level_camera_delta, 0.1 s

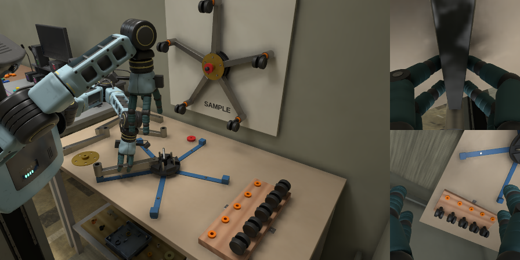R -135 317 675, 0 100 0, 15 0 99, 112, tips 19 -66 131, 19 66 131, -19 66 131, -19 -66 131. L -305 663 939, -25 97 -5, 26 2 -97, 19, tips 19 17 130, 19 -18 131, -19 -17 131, -19 17 131. Base. Camera 715, -1 46 89, 100 1 0

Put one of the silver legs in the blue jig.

R500500500500500500500 L500501500500500500485t500470484i500544468m500544468r500458470 B500500500
